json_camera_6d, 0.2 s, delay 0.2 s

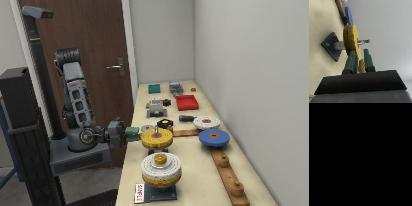R -72 123 918, 99 -4 -10, -8 -94 -35, 20. Base. Camera 535, -8 -93 -35
{"arm": {"position": [-0.072, 0.123, 0.918], "rotation": [0.081, -0.352, 0.933, -0.076, -0.935, -0.346], "gripper": 0.020}, "base": [0.000, 0.000, 0.000]}

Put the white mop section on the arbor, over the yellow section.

{"arm": {"position": [-0.069, 0.081, 0.918], "rotation": [0.010, -0.261, 0.965, -0.084, -0.962, -0.260], "gripper": 0.060}, "base": [0.000, 0.000, 0.000]}
